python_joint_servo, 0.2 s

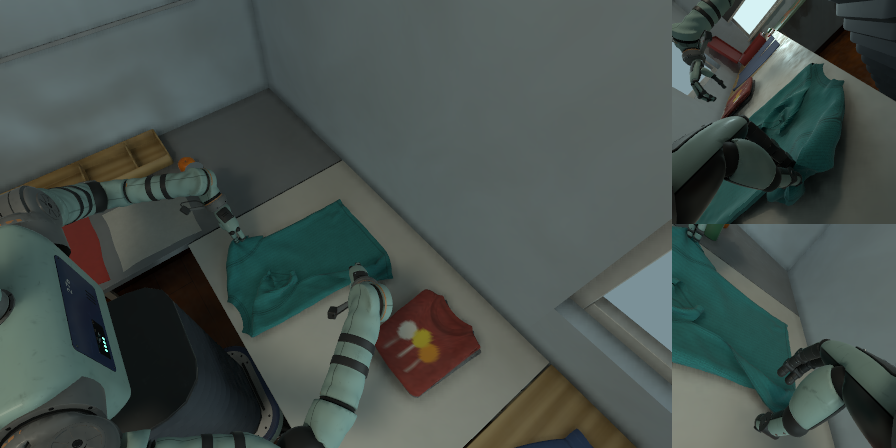R joints 56 40 -49 75 99 -61 -15, 572 -111 133, 4 8 -100, 47 88 9, 46, tips 12 10 105, 18 69 105, 4 69 105. L joints 9 48 -17 106 103 -78 -33, 375 240 63, 2 -8 -100, -25 96 -9, 0, tips 11 -31 106, 16 -42 105, 3 -44 104. Torso joints 293. Base. Camera 347 -417 980, 28 49 -83, 84 -54 -3
right.servo_j([0.969, 0.689, -0.854, 1.304, 1.734, -1.058, -0.262])
right.gripper.move(0.046)
right.move_thumb(0.012, 0.010, 0.105)
right.move_index(0.018, 0.069, 0.105)
right.move_middle(0.004, 0.069, 0.105)
left.servo_j([0.163, 0.844, -0.297, 1.851, 1.803, -1.370, -0.583])
left.gripper.move(0.000)
left.move_thumb(0.011, -0.031, 0.106)
left.move_index(0.016, -0.042, 0.105)
left.move_middle(0.003, -0.044, 0.104)
torso.move(0.293)
base.move(0.000, 0.000, 0.000)

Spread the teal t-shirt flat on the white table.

right.servo_j([0.969, 0.691, -0.854, 1.308, 1.732, -1.057, -0.260])
right.move_thumb(0.012, 0.009, 0.104)
left.servo_j([0.208, 0.866, -0.325, 1.892, 1.841, -1.407, -0.548])
left.move_thumb(0.014, -0.053, 0.097)
left.move_index(0.016, -0.028, 0.099)
left.move_middle(0.004, -0.039, 0.102)
